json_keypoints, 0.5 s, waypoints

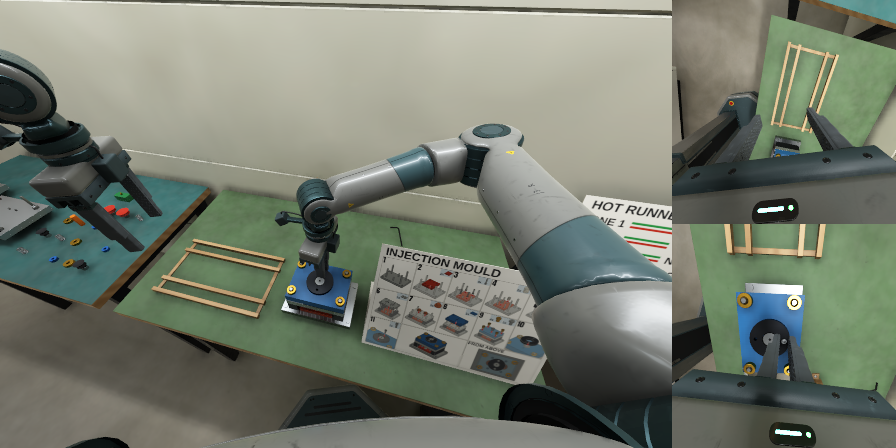R 464 -1 991, 0 0 -100, 90 -43 0, 16. L 477 358 1198, 0 0 -100, 100 4 0, 84. Base. Camera 134 -6 1547, 67 -7 -74, -10 -100 0
{"right": {"points": [464.0, -0.6, 1111.1, 447.9, 7.0, 991.1, 480.1, -8.4, 991.1]}, "left": {"points": [476.6, 358.4, 1318.0, 528.7, 360.0, 1198.0, 424.8, 356.1, 1197.9]}, "base": [0.0, 0.0, 0.000]}

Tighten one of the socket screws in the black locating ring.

{"right": {"points": [463.9, -0.3, 1111.3, 451.8, -13.6, 991.3, 476.2, 12.5, 991.3]}, "left": {"points": [476.6, 358.2, 1317.9, 528.6, 360.0, 1197.9, 424.7, 356.1, 1197.9]}}
